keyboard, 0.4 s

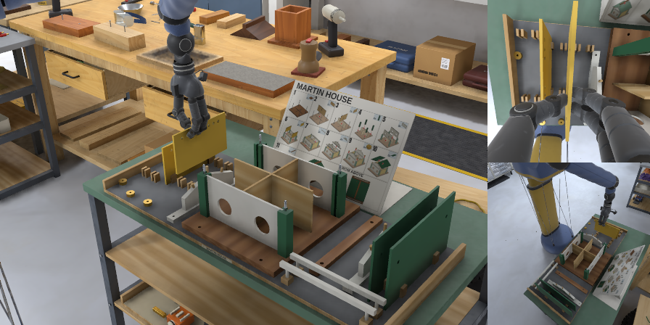R -178 772 1601, 4 100 -3, 73 -5 -68, 0, tips 0 -11 175, 15 11 178, -15 11 178. Base. Camera 968, -1 49 87, 100 3 0

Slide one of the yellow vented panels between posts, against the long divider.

> d37 r60 s51 j1 B 0 0 0.1
